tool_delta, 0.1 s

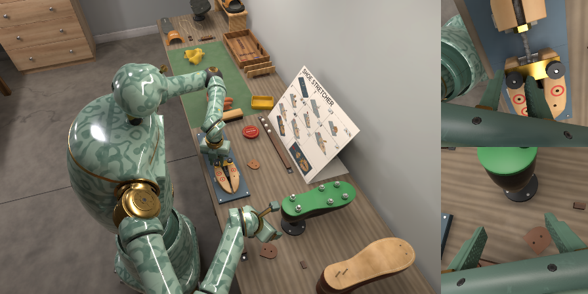R 116 895 441, 45 82 36, 63 0 -78, 84. L -57 949 745, 1 100 0, 97 -1 -23, 31. Base. Camera 1015, -3 75 66, 100 4 0

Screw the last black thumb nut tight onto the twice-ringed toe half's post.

R500500500 L500500499500500441500 B500500500
